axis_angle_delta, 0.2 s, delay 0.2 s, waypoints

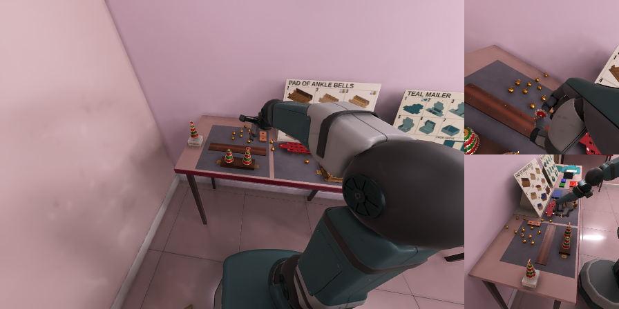R 562 90 139, 5 25 -97, 98 -20 0, 0, tips 17 36 106, 19 54 108, 6 44 68. Base. Camera 21 173 579, 70 0 -71, 0 -100 0

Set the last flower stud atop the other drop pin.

position: -3.0 8.8 -1.0; rotation: 0.08 0.00 1.00 6.5; gripper: 0.1; thumb: 0.1 0.3 -0.1; index: 0.1 -0.3 -0.1; middle: 0.0 0.0 -0.1
base: -0.1 0.0 0.0
